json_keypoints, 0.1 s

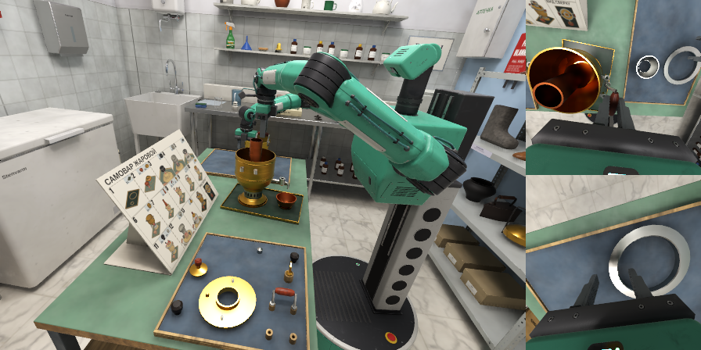R 619 -415 50, 0 0 -100, -98 21 0, 56. L 535 -101 255, -1 -3 -100, -23 -97 3, 14. Base. Camera 557 852 541, -3 -90 -44, -100 0 8
{"right": {"points": [618.8, -414.9, 170.2, 656.4, -422.5, 50.2, 581.6, -406.7, 50.1]}, "left": {"points": [536.0, -96.9, 374.7, 531.2, -117.6, 255.4, 539.2, -84.2, 254.2]}, "base": [0.0, 0.0, 0.000]}

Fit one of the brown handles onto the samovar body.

{"right": {"points": [618.8, -415.3, 170.2, 656.4, -423.0, 50.2, 581.6, -407.2, 50.1]}, "left": {"points": [536.5, -96.7, 356.8, 533.4, -110.5, 237.2, 538.0, -91.0, 236.5]}}
